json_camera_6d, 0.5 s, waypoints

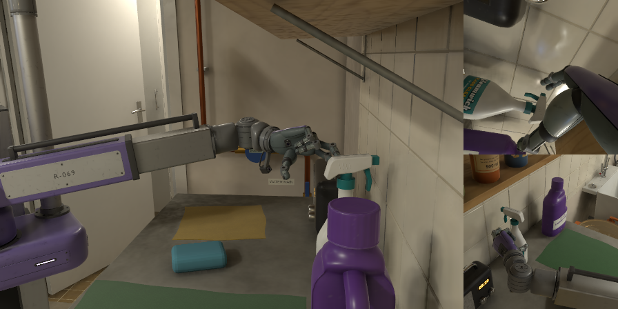R 171 27 864, 8 50 -86, 96 -28 -7, 93, tips 15 -10 122, 24 103 119, 6 105 123, -9 32 79, -19 32 71. Camera 452, -4 -97 -23
{"arm": {"position": [0.171, 0.027, 0.864], "rotation": [0.277, 0.819, 0.503, 0.957, -0.281, -0.069], "gripper": 0.093, "thumb": [0.015, -0.010, 0.122], "index": [0.024, 0.103, 0.119], "middle": [0.006, 0.105, 0.123], "ring": [-0.009, 0.032, 0.079], "little": [-0.019, 0.032, 0.071]}}

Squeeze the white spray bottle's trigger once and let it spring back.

{"arm": {"position": [0.203, 0.036, 0.838], "rotation": [0.169, 0.944, 0.282, 0.963, -0.219, 0.156], "gripper": 0.093, "thumb": [0.015, -0.010, 0.122], "index": [0.024, 0.103, 0.119], "middle": [0.005, 0.105, 0.123], "ring": [-0.009, 0.032, 0.078], "little": [-0.018, 0.032, 0.071]}}
